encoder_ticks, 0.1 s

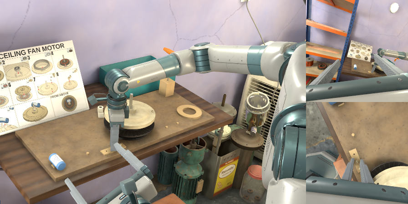R joints 65 39 -81 90 -109 83 23, 631 -250 39, 0 0 -100, 46 -89 0, 22. L joints -6 20 16 144 -114 58 4, 502 202 307, 77 -63 -8, -55 -72 43, 128. Torso joints 760. Base. Camera 190 914 920, 23 -85 -48, -95 -31 10
2787,2494,1128,3068,805,2991,2307,22,1975,2277,2228,3687,755,2709,2090,128,760,0,0,2048

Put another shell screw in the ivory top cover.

2787,2494,1128,3067,806,2991,2305,0,1975,2277,2228,3687,755,2709,2090,128,760,0,0,2048
